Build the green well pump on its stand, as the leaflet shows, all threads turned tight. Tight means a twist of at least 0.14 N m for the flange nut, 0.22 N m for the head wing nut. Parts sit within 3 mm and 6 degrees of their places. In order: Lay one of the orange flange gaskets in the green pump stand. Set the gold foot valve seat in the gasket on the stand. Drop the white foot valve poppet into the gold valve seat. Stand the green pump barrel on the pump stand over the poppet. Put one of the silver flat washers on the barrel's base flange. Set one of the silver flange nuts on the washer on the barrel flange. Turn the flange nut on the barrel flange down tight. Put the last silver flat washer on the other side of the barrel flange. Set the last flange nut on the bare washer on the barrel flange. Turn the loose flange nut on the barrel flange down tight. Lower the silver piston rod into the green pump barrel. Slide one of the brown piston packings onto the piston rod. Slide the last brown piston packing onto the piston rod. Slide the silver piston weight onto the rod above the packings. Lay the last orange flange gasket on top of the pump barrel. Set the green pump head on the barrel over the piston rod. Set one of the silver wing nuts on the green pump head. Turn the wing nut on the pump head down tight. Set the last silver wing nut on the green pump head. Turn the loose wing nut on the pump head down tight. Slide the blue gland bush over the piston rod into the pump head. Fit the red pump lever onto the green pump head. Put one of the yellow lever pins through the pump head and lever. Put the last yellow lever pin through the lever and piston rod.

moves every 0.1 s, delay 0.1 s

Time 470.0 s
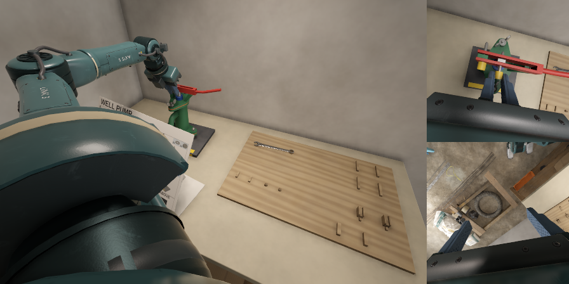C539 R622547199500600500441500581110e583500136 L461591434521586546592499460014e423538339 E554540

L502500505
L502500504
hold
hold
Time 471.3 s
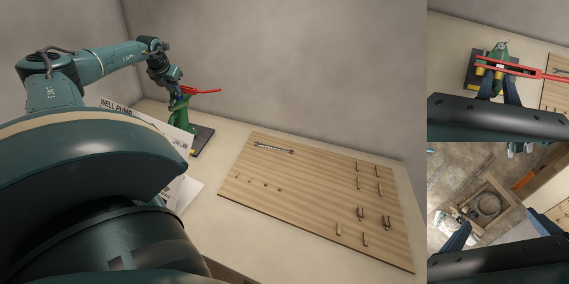C539 R622547199500600500441500581110e583500135 L461588434520586546592499460021e422538338 E554540

L503473499501485500509
L507482503501477499500
L510492505502471499500
L510498504502469500500
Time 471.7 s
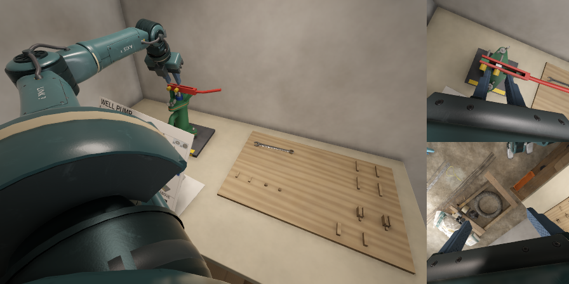C539 R622547199500600500441500581110e583500136 L463579434509586551599499485030e424538340 E554540

L509500503502468500500
L509500503502467501500
L509500503503467501500
L509500502503468501500
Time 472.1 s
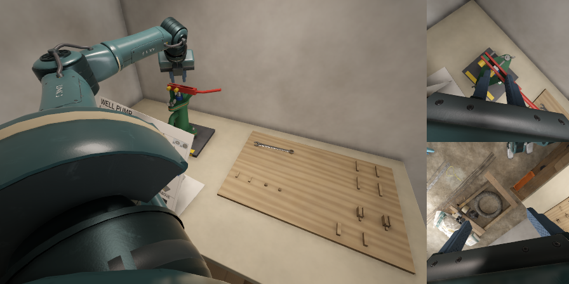C539 R622547199500600500441500581110e583500136 L467579436484584551595499531030e434539346 E554540

L509500501502468501500e536500516
L509500500502468501500e541498516
L510499500502467501500
L510501499501468502500
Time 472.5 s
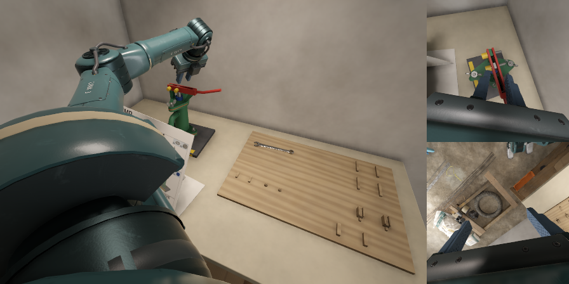C539 R622548199500600500441500581110e583500136 L470579436461583541571499570030e451540353 E554540

L510502499501470502500
L507508499501479502500
L503513499501489501500
L500511500
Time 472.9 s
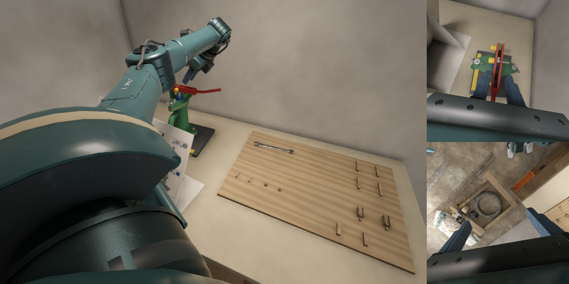C539 R622547199500600500441500581110e583500136 L474582435447581524541500591030e469540355 E554540

L500504500500499500500
hold
L500500500
L499501500
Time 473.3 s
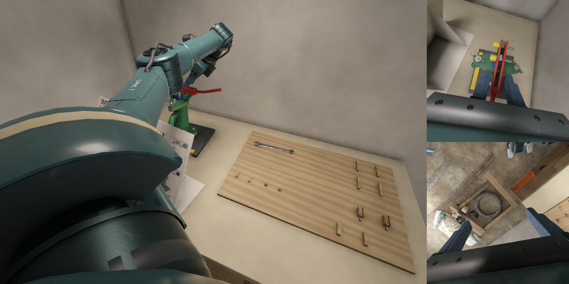C539 R622547199500600500441500581110e583500136 L474583435447581523539499592030e471541355 E554540

L499507501
L500512501500499499500
L501515500
L501513500
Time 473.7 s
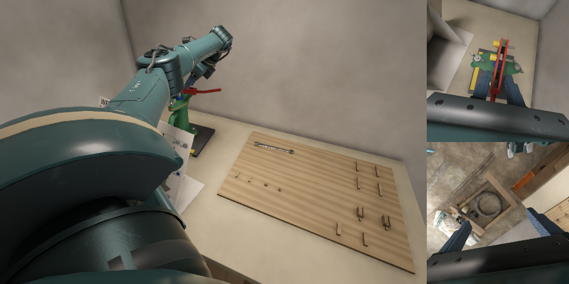C539 R622547199500600500441500581110e583500136 L474587436447582523539499592030e471542355 E554540

L500508500
hold
hold
L500500500500500500484
